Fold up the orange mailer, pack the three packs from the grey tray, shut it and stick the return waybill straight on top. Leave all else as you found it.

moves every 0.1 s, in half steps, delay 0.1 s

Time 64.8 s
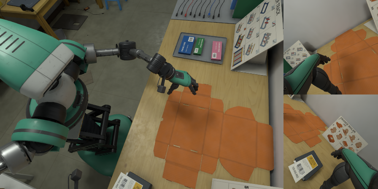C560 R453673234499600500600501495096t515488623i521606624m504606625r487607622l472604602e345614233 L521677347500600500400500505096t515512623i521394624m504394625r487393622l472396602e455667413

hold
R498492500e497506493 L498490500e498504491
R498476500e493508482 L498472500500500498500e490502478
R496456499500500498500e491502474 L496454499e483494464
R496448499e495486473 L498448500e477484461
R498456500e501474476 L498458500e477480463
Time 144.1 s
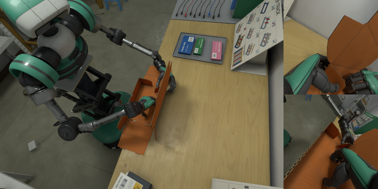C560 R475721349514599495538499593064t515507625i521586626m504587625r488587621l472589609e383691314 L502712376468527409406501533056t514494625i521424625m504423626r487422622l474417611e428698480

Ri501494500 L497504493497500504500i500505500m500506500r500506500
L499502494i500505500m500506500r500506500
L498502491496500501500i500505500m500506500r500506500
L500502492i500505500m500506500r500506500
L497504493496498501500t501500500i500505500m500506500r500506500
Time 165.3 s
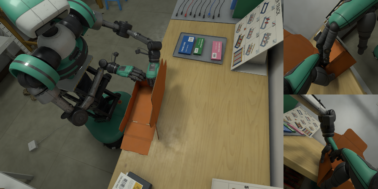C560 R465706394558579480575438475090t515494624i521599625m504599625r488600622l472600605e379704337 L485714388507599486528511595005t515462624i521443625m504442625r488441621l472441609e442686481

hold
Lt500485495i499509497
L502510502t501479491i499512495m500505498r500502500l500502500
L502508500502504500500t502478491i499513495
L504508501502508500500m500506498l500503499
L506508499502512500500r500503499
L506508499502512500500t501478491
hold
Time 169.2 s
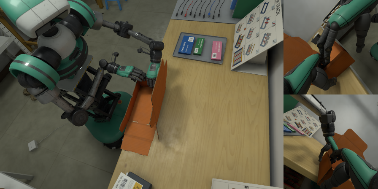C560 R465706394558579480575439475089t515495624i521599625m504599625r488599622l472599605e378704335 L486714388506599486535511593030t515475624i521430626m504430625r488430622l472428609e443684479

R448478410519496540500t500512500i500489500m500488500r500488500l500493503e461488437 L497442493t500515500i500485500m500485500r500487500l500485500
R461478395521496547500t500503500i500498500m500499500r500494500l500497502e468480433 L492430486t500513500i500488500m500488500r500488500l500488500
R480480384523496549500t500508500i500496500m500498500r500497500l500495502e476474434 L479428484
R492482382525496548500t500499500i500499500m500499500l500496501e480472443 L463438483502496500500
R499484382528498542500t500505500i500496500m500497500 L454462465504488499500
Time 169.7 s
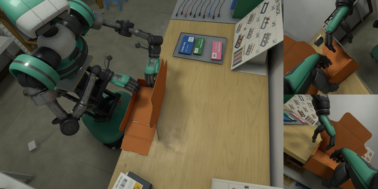C560 R455703374529596495591471470069t515505625i521588625m504591625r488588622l472591608e371701323 L484701386507599486535511593063t515492624i521414626m504414625r488414622l472411609e446681478

R503484378532498537500t499500500i500499500m500498500 L458486443507482495500
R506488377536498523500t500503500i500498500m500499500 L477524430509478496500
R504490376537496509500t500499500i500501500m500499500l500501500 L501554433509478496500
R499492378532496492500m500499500 L517576442507478495500
R497492379525496478500l500502499 L526580452505480495500
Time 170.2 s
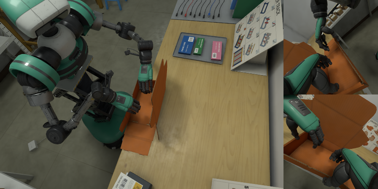C560 R455700345503597522596504471063t515508625i521585625m504587625r488587622l473585610e363695311 L477701374510599494522504598064t515493624i521414626m504414625r488413622l472411609e448682471

R493494380516498472500l499504499 L528580471505484497500
R489494380511498474500e432496503 L525574487503490496500
R483498380506498479500e448498506 L516558499
R483502391505498485500 L508540502500498498500
R515510423505496493500 L502522500
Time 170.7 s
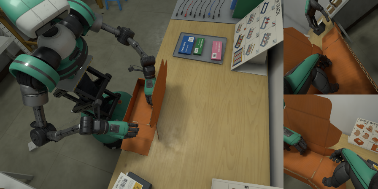C560 R454698315520591537596490474064t515507625i521586625m504587625r488587622l472589609e344693309 L483719367513599499510500599064t515493624i521414626m504414625r488413622l472411609e445686464

R555522456510496500500 L500522502
R590532475513496505500 L502524502
R602536477515494505500 L501526504
R607538476515494505500 L497528506i501498500
R609538474515494505500 L493528507t500499501
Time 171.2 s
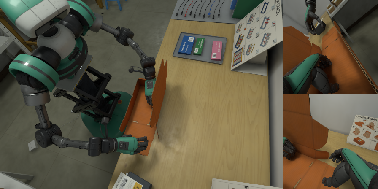C560 R467703303519587546597491477064t515507625i521586625m504587625r488587622l472590609e357691306 L483720366514599497510501600064t515494624i520415625m504414625r488413622l472411609e445686465

R609538476515496505500 L486528508
R608536478515494505500 L480526510t501499501i502497500
R600534481513496505500 L477528512
R587528484509496504500 L478528510t506500501i503499501
R554518492506498503500 L482530507t508501501
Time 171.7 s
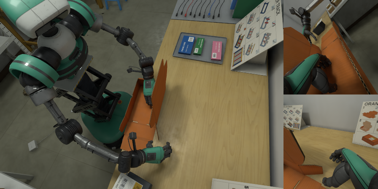C560 R495713297512579560598499481064t515507625i521586625m504587625r488587622l472590609e393680310 L481721367515599497509501600064t509492624i519412625m504414625r488413622l472411609e444688467

L489534506t510501501i504501501
R504502499
Lt507497500i503503500m500501500
Lt507492500i502506500m500503500
Lt507489500i502508501
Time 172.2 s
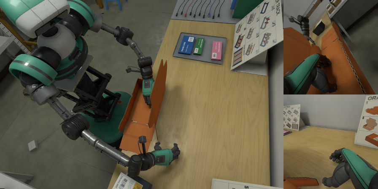C560 R499714296511579561598500482064t515507625i521586625m504587625r488587622l472590609e397677310 L480721367516599497509502600064t508492624i519412625m504414625r488413622l472411609e443688467

L491534506t507491501i502507501
R511498504 Lt507495501i503506501m500499500
R532490514 Lt507497501i503505501
R545490529 Lt507499500i503504500
R545504543 Lt507499500i503503500m500499500
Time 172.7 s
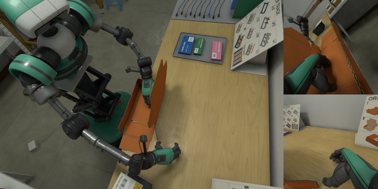C560 R502713298511579561598500482064t515507625i521586625m504587625r488587622l472590609e401674312 L479720367515599497509502600061t508490624i518413625m504415625r488413622l472411609e443688467

R522518543500502500500 Lt507500500i503502500
R493518533500504500500 Lt506500501
R454510516502504500500
R412504501508502500500
R394500502517500497500 Lm500499500
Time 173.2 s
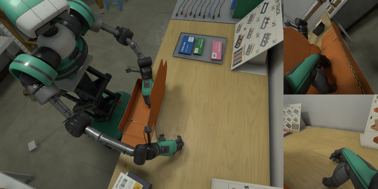C560 R501715306512578561598500480064t515507625i521586625m504587625r488587622l472590609e391685313 L479721367515599497509501600062t509491623i518413624m504415625r488413622l472411609e443688467

R406500520525500495500 Lt506501501
R435500538532498494500
R459500553538498493500
R479500557540498492500
R495500558542502492500 Li502501501
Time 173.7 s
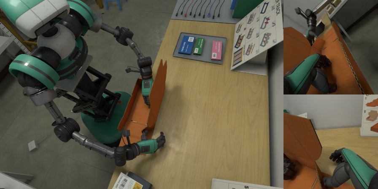C560 R483714313516564576598500480063t514508625i521586625m504587625r488587622l472590609e376694314 L479721367515599497509501600063t509491624i519413624m504414625r488413622l472411609e443688467

R510500553540504492500t502498499
R518502544534508492500
R522504533527510495500
R522504521521510496500
R518502512515506497500
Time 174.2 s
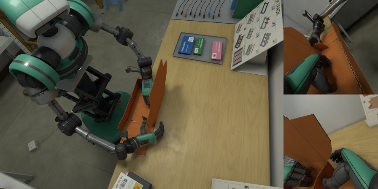C560 R485713326524535591597500475065t514506624i521586625m504587625r488587622l472590609e375701325 L479721367515599497509502600063t509491624i519413625m504414625r488413622l472411609e443688467

R511502504t502501501
Rt502502501
hold
hold
Rt502502500
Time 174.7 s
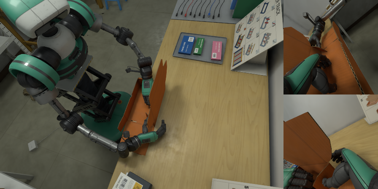C560 R486712327526530592596500473065t515506624i521586625m504587625r488587622l472590609e375702326 L479721367515599497509502600063t509491624i519413625m504414625r488413622l472411609e443688467

Rt502502500
R504502501
Rt501502500
hold
R504502499t501502500
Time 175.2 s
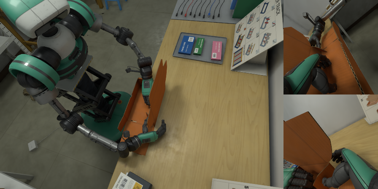C560 R486712328526530592596500473064t516507624i521586625m504587625r488587622l472590609e375702326 L479721367515599497509502600063t509491624i519413625m504414625r488413622l472411609e443688467

hold
hold
Rt500502501
Rt500502500i500498500m500498500r500498500l500499500
R504504501502500500500t500501500i500495500m500495500r500495500l500496500
R504504503504500499500t500499500i500495500m500495500r500495500l500496500
